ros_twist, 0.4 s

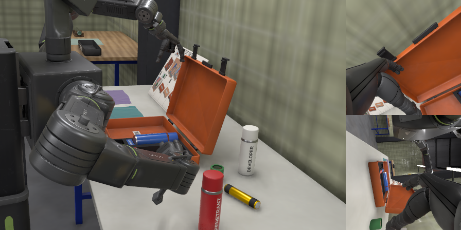R 287 -238 144, 64 48 -60, -22 86 45, 80, tips 13 -7 104, 20 86 105, 6 86 106, -9 34 56, -18 33 50. L 516 268 305, 0 0 -100, -100 0 0, 81, tips 13 11 103, 20 -89 104, 5 -90 105, -8 -33 56, -18 -32 50. Base. Camera -178 -1089 607, 44 84 -32, 89 -45 5

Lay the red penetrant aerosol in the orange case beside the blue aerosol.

right_twist: {linear: {x: -0.051, y: -0.139, z: -0.029}, angular: {x: -0.24, y: -0.67, z: -0.18}}
right_gripper: {position: 0.080}
right_thumb: {thumb_x: 0.000, thumb_y: 0.000, thumb_z: 0.000}
right_index: {index_x: 0.000, index_y: 0.000, index_z: 0.000}
right_middle: {middle_x: 0.000, middle_y: 0.000, middle_z: 0.000}
right_ring: {ring_x: 0.000, ring_y: 0.000, ring_z: 0.000}
right_little: {little_x: 0.000, little_y: 0.000, little_z: 0.000}
left_twist: {linear: {x: 0.000, y: 0.000, z: 0.000}, angular: {x: 0.00, y: 0.00, z: 0.00}}
left_gripper: {position: 0.081}
left_thumb: {thumb_x: 0.000, thumb_y: 0.000, thumb_z: 0.000}
left_index: {index_x: 0.000, index_y: 0.000, index_z: 0.000}
left_middle: {middle_x: 0.000, middle_y: 0.000, middle_z: 0.000}
left_ring: {ring_x: 0.000, ring_y: 0.000, ring_z: 0.000}
left_little: {little_x: 0.000, little_y: 0.000, little_z: 0.000}
cmd_vel: {linear: {x: 0.000, y: 0.000}, angular: {z: 0.000}}
